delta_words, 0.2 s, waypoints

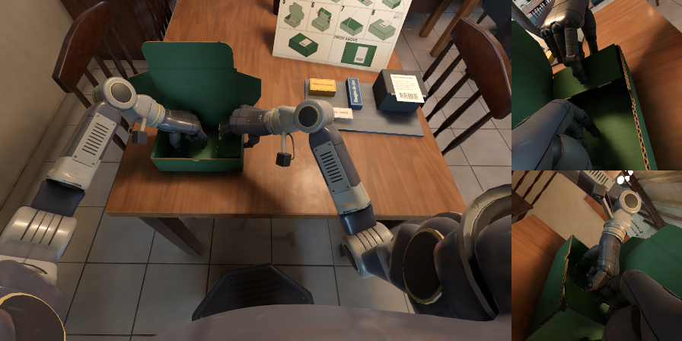R -55 515 388, -33 92 20, -91 -37 20, 31, tips 14 15 124, 15 79 125, 6 44 73, -10 40 65, -21 39 59. L -181 561 396, 4 100 -7, -94 1 -34, 23, tips 15 -20 124, 15 -73 125, 7 -44 74, -10 -40 66, -22 -39 60. Base. Head -9 60. Camera 1338, 0 87 50, 100 0 0

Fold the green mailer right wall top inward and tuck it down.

R left 1 down 3 tipright 2 close 17t502508499i501493499m500500498r500500499l500500499 L left 1 down 12 near 1 tipright 1 open 2t498502501i500500500m500500500r500500500l500500500 B500500500
